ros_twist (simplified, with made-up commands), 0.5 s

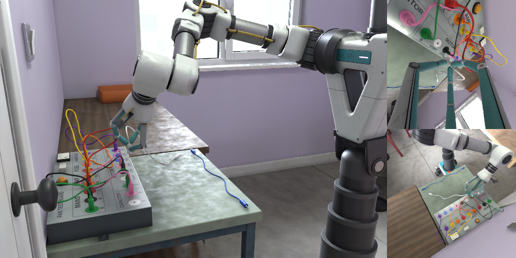R 648 -200 165, 12 -64 -76, 23 -72 65, 10, tips 0 -20 200, 7 0 196, -7 0 196. Base. Camera 767 720 474, -31 -91 -29, -95 32 -1

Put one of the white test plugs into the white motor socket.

twist: {linear: {x: -0.001, y: 0.000, z: -0.058}, angular: {x: 0.00, y: 0.00, z: 0.00}}
gripper: {position: 0.013}
thumb: {thumb_x: 0.000, thumb_y: 0.000, thumb_z: 0.000}
index: {index_x: 0.000, index_y: 0.000, index_z: 0.000}
middle: {middle_x: 0.000, middle_y: 0.000, middle_z: 0.000}
cmd_vel: {linear: {x: 0.000, y: 0.000}, angular: {z: 0.000}}
